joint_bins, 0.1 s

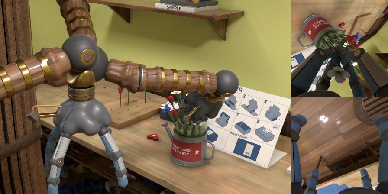R joints 66 61 -97 130 62 -104 -27, 497 -234 327, 0 0 -100, 0 100 0, 195, tips 0 -110 179, 109 0 179, 0 109 179, -109 0 179. L joints -50 58 97 89 -109 -90 -4, 518 377 270, -58 52 -63, -75 -64 16, 0, tips 0 10 179, 10 0 179, 0 -9 179, -10 0 178. Torso joints 581. Camera 1037 -911 816, -46 82 -34, 87 49 2

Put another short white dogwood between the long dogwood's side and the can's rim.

128 128 128 128 128 128 128 255 128 128 128 128 128 128 128 128 128 128 128 128 130 125 130 121 128 131 128 0 128 128 128 128 128 128 128 128 128 128 128 128 128
